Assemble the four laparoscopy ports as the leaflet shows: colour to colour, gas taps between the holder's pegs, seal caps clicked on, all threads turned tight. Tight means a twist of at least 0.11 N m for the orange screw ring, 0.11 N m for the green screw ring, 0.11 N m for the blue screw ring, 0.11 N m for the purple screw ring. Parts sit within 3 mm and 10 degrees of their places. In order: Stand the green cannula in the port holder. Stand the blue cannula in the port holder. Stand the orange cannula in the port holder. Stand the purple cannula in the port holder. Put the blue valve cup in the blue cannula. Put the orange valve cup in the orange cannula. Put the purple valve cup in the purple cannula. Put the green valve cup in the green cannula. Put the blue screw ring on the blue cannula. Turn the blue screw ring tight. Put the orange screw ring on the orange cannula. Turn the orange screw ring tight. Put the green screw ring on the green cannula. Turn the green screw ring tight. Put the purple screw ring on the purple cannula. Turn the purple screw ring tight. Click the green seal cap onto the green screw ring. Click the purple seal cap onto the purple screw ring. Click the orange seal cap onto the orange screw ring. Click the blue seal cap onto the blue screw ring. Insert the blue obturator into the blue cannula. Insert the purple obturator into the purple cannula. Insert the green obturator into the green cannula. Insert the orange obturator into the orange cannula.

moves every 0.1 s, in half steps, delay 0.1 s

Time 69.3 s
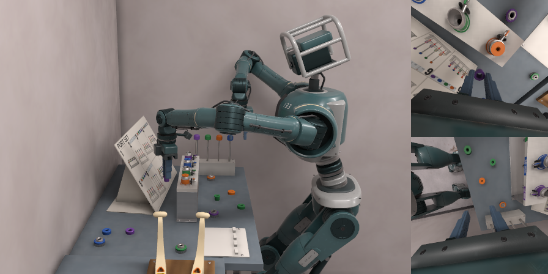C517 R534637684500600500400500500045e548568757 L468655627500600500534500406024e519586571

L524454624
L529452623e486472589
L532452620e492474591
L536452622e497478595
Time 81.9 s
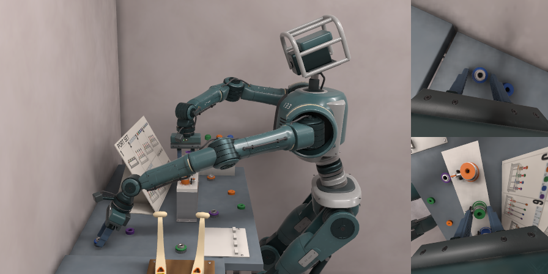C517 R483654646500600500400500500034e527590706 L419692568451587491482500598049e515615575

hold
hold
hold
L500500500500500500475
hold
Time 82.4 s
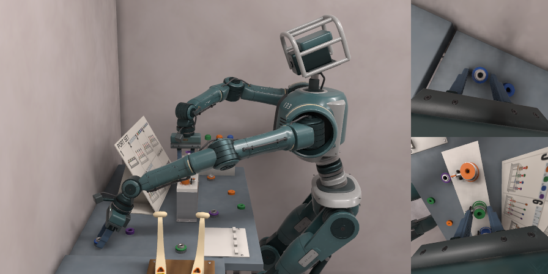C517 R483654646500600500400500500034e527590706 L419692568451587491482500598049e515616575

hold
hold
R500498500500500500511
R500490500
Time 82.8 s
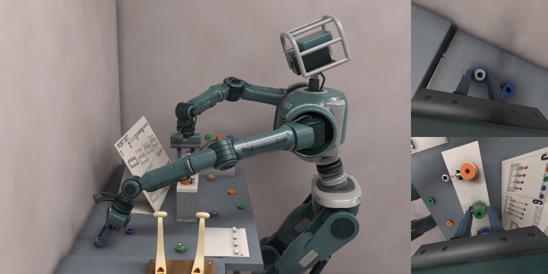C517 R483654646500600500400500500034e527590706 L419692568451587491482500598034e515616575

R499476502
R495454517
R491438539 L500498500
R486440574 L502492501
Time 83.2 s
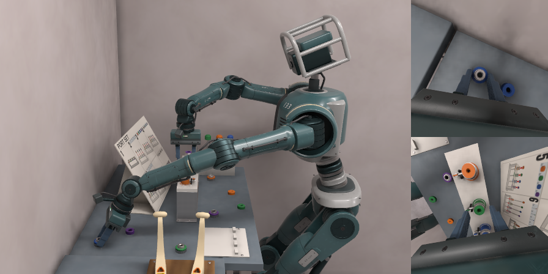C517 R483649648500600500400500500045e528588708 L419692568451587491482500598034e515616575

R480454604 L502480501
R478460620 L505460509e508466473
R476460626 L514444519e511452461
R477460624 L532440543501500498500e523442453
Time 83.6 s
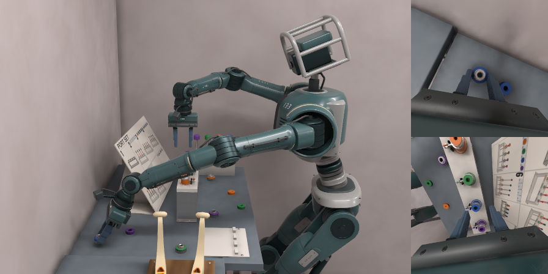C517 R479638668500600500400500500045e529582724 L419688569451587491482500598034e516612572

R477462622 L553446568e525442452
R477462622 L566452589e528452455
R476462626 L573450598e524460467
R475460628 L575450603
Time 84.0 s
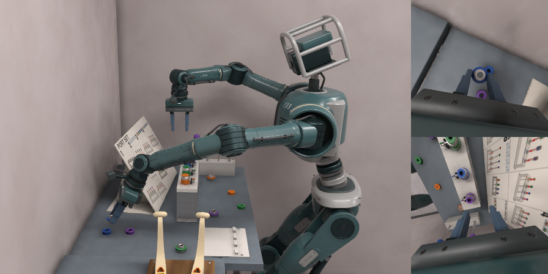C517 R474630694500600500400500500045e533579740 L429676582451587491482500598034e521600562

R476462626 L576452601
R476460626 L576452601
R475464622500500500500 L577452604
R481484602 L575454603500502496500e491460529
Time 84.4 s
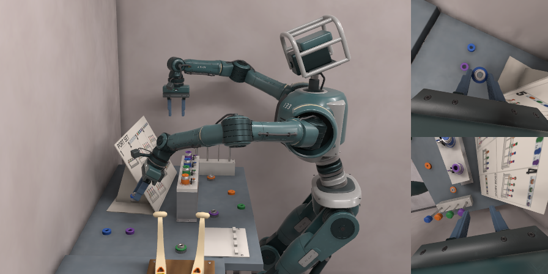C517 R468621721500600500400500500045e537578749 L444664603450586491482500598034e524592560

R485506582 L575454603e487458538
R489520549 L575452603499500497500e486458546
R495524517 L576452601
R499518502 L575450603
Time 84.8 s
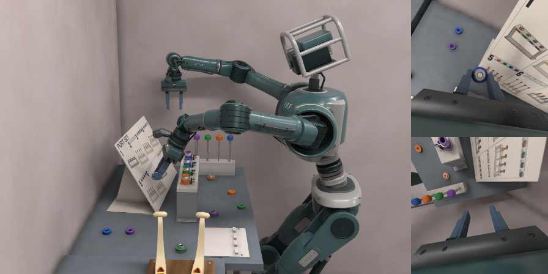C517 R465620739500600499400500500045e538580751 L460654625450586491483500598034e522583567

L574452600
L574452600
R500500500 L574450600e493458583
R500500500 L572454600e497458589
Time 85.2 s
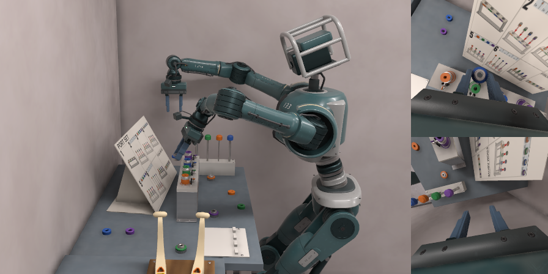C517 R465623739500600500400500500045e538581752 L476643647450586491482500598034e518576581

L569460596
L553496573
L531536542
L512544518
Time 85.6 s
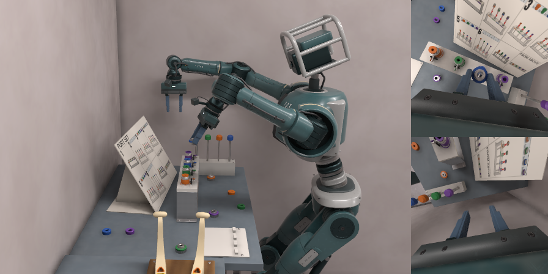C517 R465623739500600500400500500045e538581752 L490636667451586491482500598034e518569599

L504530506
L500516500
hold
L498502499498500499500
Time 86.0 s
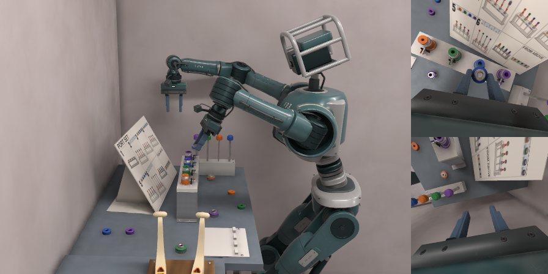C517 R465623739500600500400500500045e538581752 L492643669451587492483499598034e516573602

L500500500
hold
hold
hold
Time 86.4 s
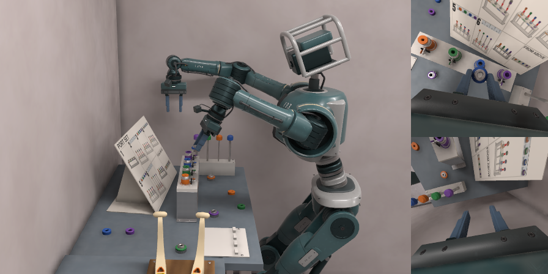C517 R465623739500600500400500500045e538581752 L491643669451587491483500598034e516573603

L480506496
L461514495
L457524494
L467528496
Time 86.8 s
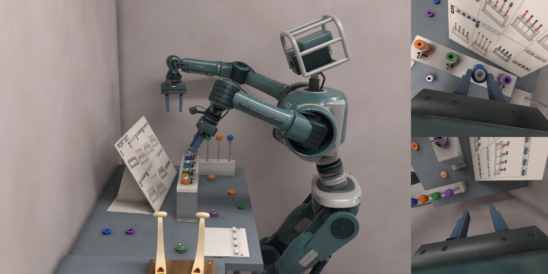C517 R465623739500600500400500500045e538581752 L486645668451587491482500598034e515574602

L484526498
L494522500
L500520500
L500516500
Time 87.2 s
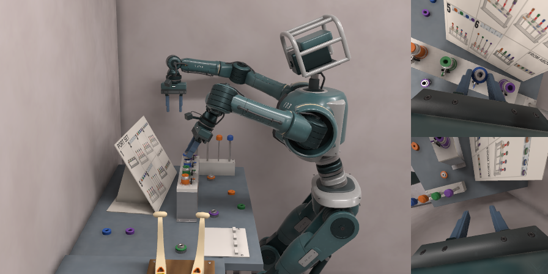C517 R465623739500600500400500500045e538581752 L483651668451587491483500598034e514578602

L500512500
L500508500
hold
L501502498500500500500
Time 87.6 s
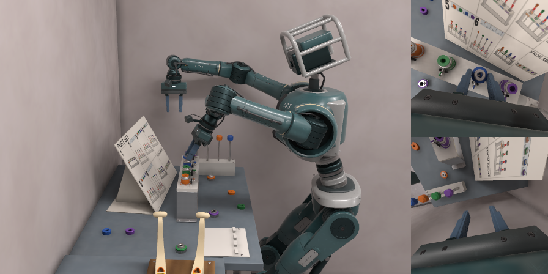C517 R465623739500600500400500500045e538581752 L483653668451587491483500598034e514579603

hold
hold
L501500498
L501500498500500500514
hold
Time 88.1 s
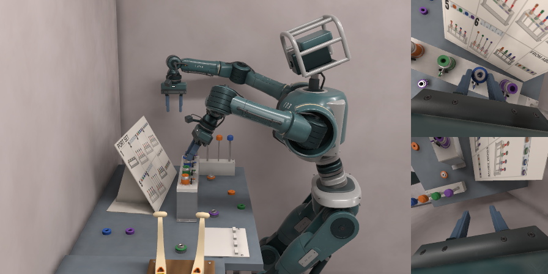C517 R465623739500600500400500500045e538581752 L483653668450586492483500599034e514579602

hold
hold
L499500502500500496500
L499502502504500480500
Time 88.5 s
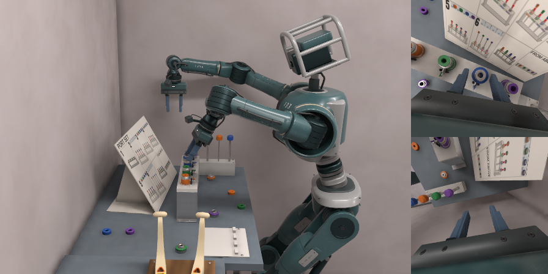C517 R465623739500600500400500500045e538581752 L483653668451587492483500598048e514579602

L499504502507500462500
L499504502509500450500
L499504502510500448500
L499502502510500452500
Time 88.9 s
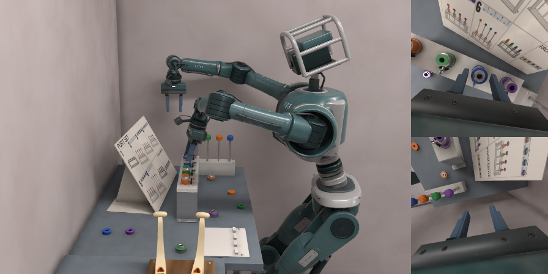C517 R465623739500600500400500500045e538581752 L483654668478597496482500598048e512584599

L500502500508500462500
L500500500504500480500
hold
L502498501500500500500
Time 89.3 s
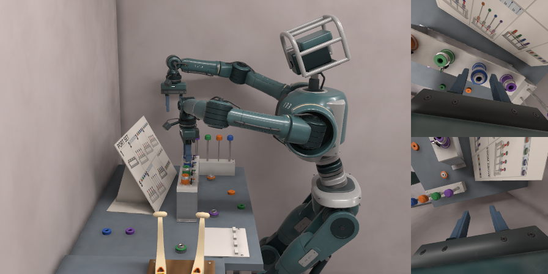C517 R465623739500600500400500500045e538581752 L483655668500600500482500598048e511590599

hold
L500500500500500500495
hold
L500500500500494500500
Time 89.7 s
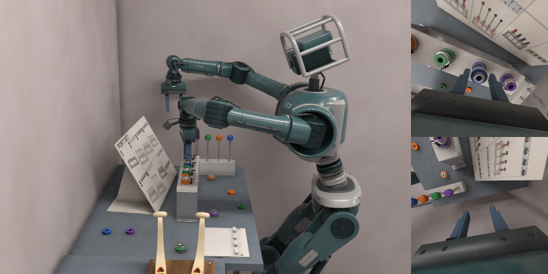C517 R465623739500600500400500500045e538581752 L483654668500600500482500598043e511590599

L500500500500466500500e502488505
L498500499498434499500
L500500500498418499500
L500500500500422500482
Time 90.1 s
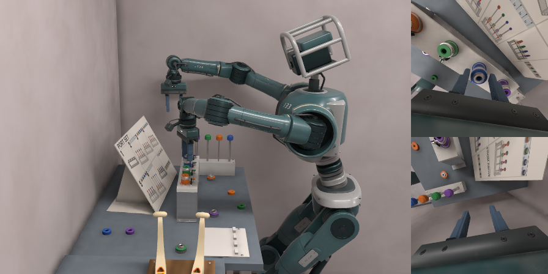C517 R465623739500600500400500500045e538581752 L483654668500600500452500588043e511588599

L500500500500450500500
hold
hold
L500500500500508500500
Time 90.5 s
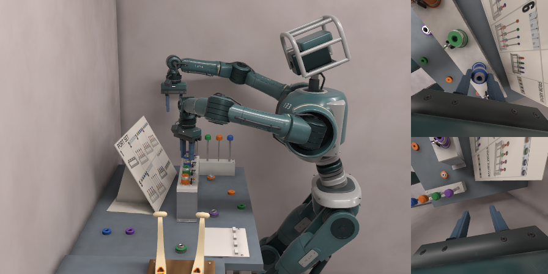C517 R465623739500600500400500500045e538581752 L483654668500600500428500570034e512587600

L500500500500550500500
L500500500502596501500
L500500500502618501500
L500500500499622502500
